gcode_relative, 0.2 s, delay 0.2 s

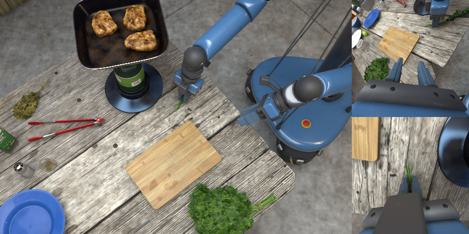R 689 5 16, 22 6 -97, 58 -81 8, 12. L 560 210 145, 72 -18 -67, -64 -56 -53, 40. Camera 902 570 1203, -12 -39 -91, -93 37 -4

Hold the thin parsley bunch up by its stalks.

T1 G91 G1 X-1.9 Y5.1 Z23.5 A1.0 B0.4 C-3.2 S9.8
T2 G91 G1 X0.4 Y-0.1 Z0.4
